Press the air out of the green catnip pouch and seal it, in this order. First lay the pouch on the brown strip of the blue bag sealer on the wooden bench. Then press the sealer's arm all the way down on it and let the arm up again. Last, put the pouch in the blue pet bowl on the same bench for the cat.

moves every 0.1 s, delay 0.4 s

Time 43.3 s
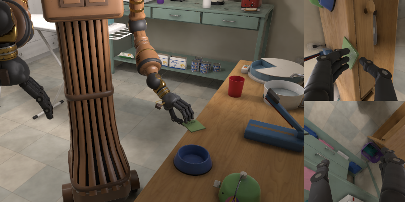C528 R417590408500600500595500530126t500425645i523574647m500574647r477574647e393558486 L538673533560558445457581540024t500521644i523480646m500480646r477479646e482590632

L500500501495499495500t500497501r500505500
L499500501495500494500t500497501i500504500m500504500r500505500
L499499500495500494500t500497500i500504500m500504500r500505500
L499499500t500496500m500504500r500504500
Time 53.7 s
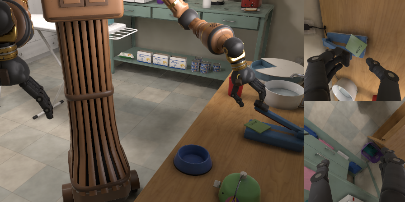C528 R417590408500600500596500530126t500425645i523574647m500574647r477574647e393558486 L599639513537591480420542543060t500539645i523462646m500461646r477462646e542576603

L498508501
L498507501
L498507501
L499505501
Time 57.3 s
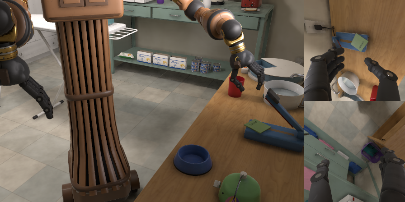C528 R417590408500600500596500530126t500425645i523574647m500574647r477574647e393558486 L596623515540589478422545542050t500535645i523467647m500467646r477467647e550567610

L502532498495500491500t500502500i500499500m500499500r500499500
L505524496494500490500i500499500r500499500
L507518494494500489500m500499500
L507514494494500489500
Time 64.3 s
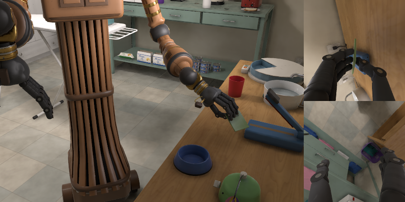C528 R417590408500600500596500530126t500425645i523574647m500574647r477574647e393558486 L576648501568552449472583547001t500509643i523491646m500490646r477490646e510593609

L462497473512514499500
L462498473512514499500
L462498473511514499500
L465498476510513499500m500506497r500506498
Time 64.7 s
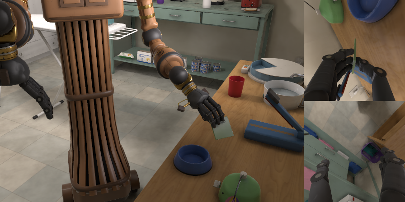C528 R417590408500600500596500530126t500425645i523574647m500574647r477574647e393558486 L559647488558560445486574566001t500509643i523491646m500490646r477490646e500596602

L470498480509511499500
L479498485507508499500
L487498490504505500500
L494499496502503500500
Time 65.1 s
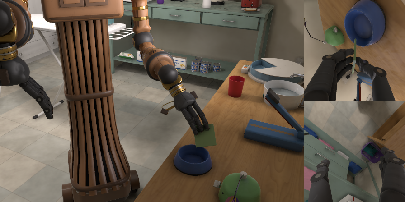C528 R417590408500600500595500530126t500425645i523574647m500574647r477574647e393558486 L542647476547569446502561579001t500509643i523491646m500490646r477490646e490598591

hold
hold
hold
L500508500
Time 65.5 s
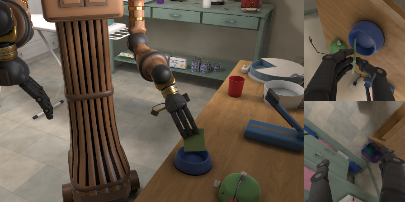C528 R417590408500600500595500530126t500425645i523574647m500574647r477574647e393558486 L533646470542574447512553584001t500509643i523491646m500491646r477491646e484598583

L500517500
L500519501
L500518501
L500514501
L500510500
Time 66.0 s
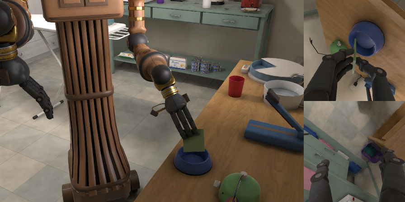C528 R417590408500600500595500530126t500425645i523574647m500574647r477574647e393558486 L533647470542574447512553584001t500509643i523491646m500491646r477491646e484598583

L500508500
L500507501
hold
hold
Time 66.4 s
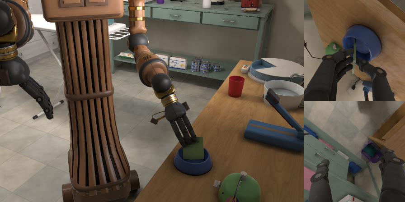C528 R417590408500600500595500530126t500425645i523574647m500574647r477574647e393558486 L534656470542574447512553584001t500509643i523491646m500491646r477491646e484598582

hold
Lt500496499i500504499m500505499r500503499
L500499501t500499500i500501500m500502500r500501500
L500498503t500501500i500499500m500499500r500499500
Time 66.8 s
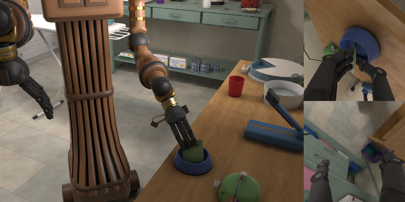C528 R417590408500600500596500530126t500425645i523574647m500574647r477574647e393558486 L534658470542574447512553584001t500509643i523491646m500491646r477491646e484598581

L500498504
L500497504t500501499i500499499m500499499r500499499
L501497504t500499500i500500499m500500499r500501500
L501497505t500504500i500496500m500496500r500496500
L501496505t500506500i500495500m500495500r500495500
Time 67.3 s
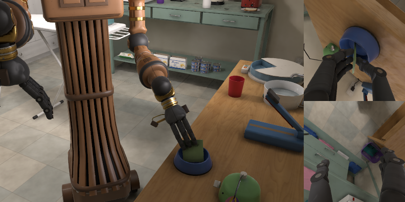C528 R417590408500600500596500530126t500425645i523574647m500574647r477574647e393558486 L534658471542574447512553584003t500510644i523490646m500490647r477490646e484598582

L501495506t500514501i500489501m500489501r500489500
L501493507t500506501i500496501m500496501r500496501
L501486508t500512501i500490501m500490501r500489501
L502478510t500516500i500484500m500484500r500484500
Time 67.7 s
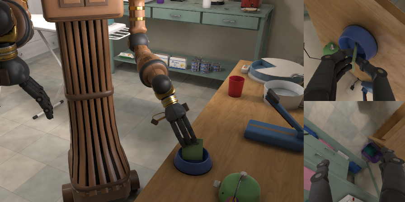C528 R417590408500600500596500530126t500425645i523574647m500574647r477574647e393558486 L534657473542574447512553584005t500511644i523489646m500489646r477489646e484598584

L502470513t500518500i500482500m500482500r500482500
L502463514t500514500
L502463515
L503466514r500497500
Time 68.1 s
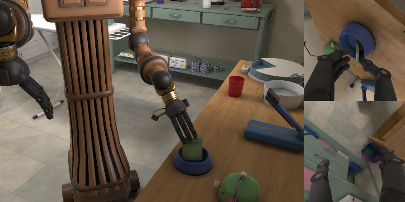C528 R417590408500600500595500530126t500425645i523574647m500574647r477574647e393558486 L534653476542574447513553584022t500521645i523481647m500481647r477481647e484598588

L502474510
L501482506i500499500
L501491504m500499500
hold
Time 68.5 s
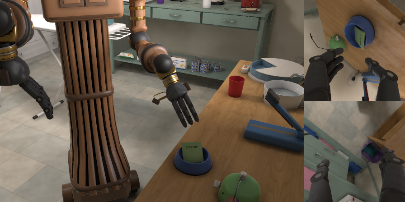C528 R417590408500600500596500530126t500425645i523574647m500574647r477574647e393558486 L535638482542574447513553584056t500537645i523464647m500464647r477464647e485598595

L500499500
hold
hold
hold
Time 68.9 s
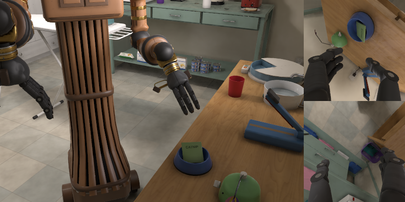C528 R417590408500600500596500530126t500425645i523574647m500574647r477574647e393558486 L536630485542574447512553584058t500539645i523463647m500463647r477463647e487598597

hold
hold
hold
hold
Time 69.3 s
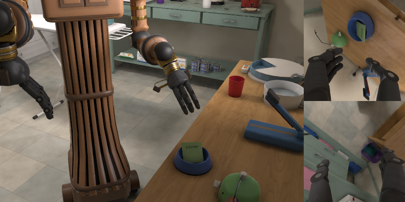C528 R417590408500600500596500530126t500425645i523574647m500574647r477574647e393558486 L536630485542574447512553584058t500539645i523463647m500463647r477463647e487598597

hold
hold
hold
hold
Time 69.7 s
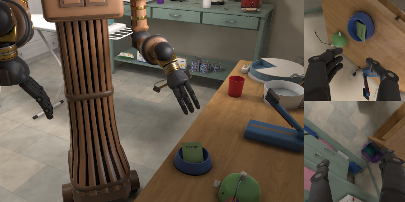C528 R417590408500600500596500530126t500425645i523574647m500574647r477574647e393558486 L536630485542574447512553584058t500539645i523463647m500463647r477463647e487598597

hold
hold
hold
hold
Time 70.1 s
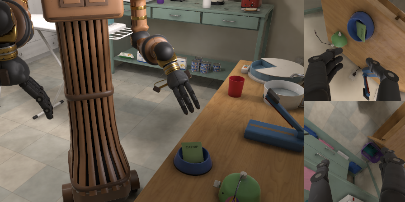C528 R417590408500600500596500530126t500425645i523574647m500574647r477574647e393558486 L536630485542574447512553584058t500539645i523463647m500463647r477463647e487598597

done
